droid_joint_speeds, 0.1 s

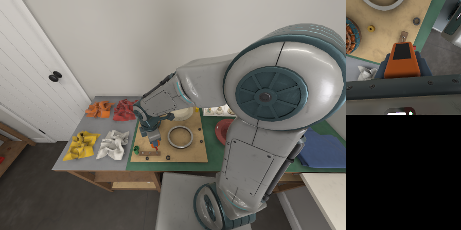R joints -19 9 35 129 -8 43 120, 284 279 179, 1 0 -100, -87 -49 -1, 42. Torso joints 530. Base. Camera 0 158 717, 64 7 -77, 10 -99 0

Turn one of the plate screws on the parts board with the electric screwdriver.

[0.00, 0.01, 0.00, -0.01, 0.00, 0.00, 0.00, 0.71, -0.001, 0.000, 0.000, 0.00]
